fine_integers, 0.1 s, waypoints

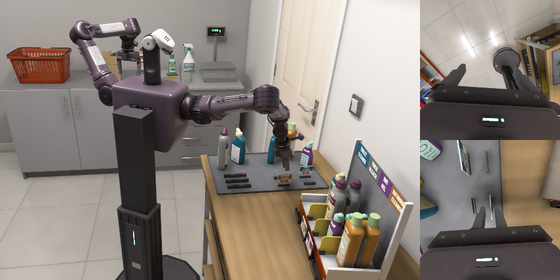R 288 -576 113, 13 -23 -97, -87 -50 0, 20. L 414 357 414, 0 0 -100, 0 -100 0, 110. Base. Camera -1162 -723 959, 83 31 -45, 37 -93 3
28802,-57587,11304,25839,-14991,3403,2038,41431,35703,41354,31412,-2,-33,11000,0,0,0

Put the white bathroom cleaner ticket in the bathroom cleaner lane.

28746,-57615,11305,25885,-15058,3375,1763,41417,35717,41348,31402,-1,-16,11000,-71,17,1
